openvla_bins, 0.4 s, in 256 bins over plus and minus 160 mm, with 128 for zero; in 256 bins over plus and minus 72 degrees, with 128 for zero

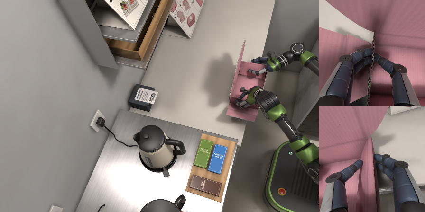R 506 -216 1535, -78 2 63, 37 -80 48, 25, tips 0 -29 144, 12 12 146, -12 14 147. L 415 -26 1456, -40 23 89, 34 -86 37, 0, tips 0 8 144, 12 -6 146, -12 -5 145. Base. Camera 1386, -16 -44 -88

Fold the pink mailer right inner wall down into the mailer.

128 128 128 134 130 126 1 128 133 126 128 120 125 128 117 123 128 128 128 128 128 128 0 128 128 128 128 128 128 128 128 128 128 128 128
